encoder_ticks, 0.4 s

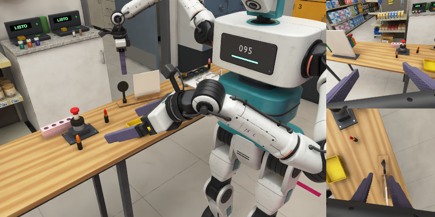R joints 25 127 -59 95 -55 63 0, 217 -649 1004, 0 0 -100, -50 -87 0, 45. L joints 64 23 -46 93 78 -63 165, 574 -57 1130, 32 -80 -50, -93 -37 0, 128. Torso joints 405. Base. Camera 874 479 1531, -54 -67 -51, -77 64 -4
2330,3488,1377,3127,1417,2767,2049,45,2772,2306,1526,3101,2937,1332,3927,128,405,0,0,2048

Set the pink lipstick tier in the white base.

2333,3490,1374,3128,1418,2766,2047,45,2771,2307,1526,3105,2935,1332,3930,128,405,50,0,2048
